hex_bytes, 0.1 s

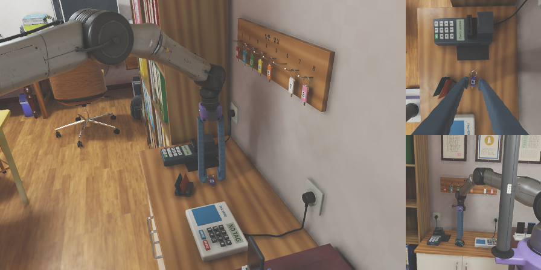R 10 760 1073, 0 100 0, 99 0 14, 42. Camera 799, -2 47 88, 100 3 0

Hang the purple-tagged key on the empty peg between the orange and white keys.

8047FF820800800800C72
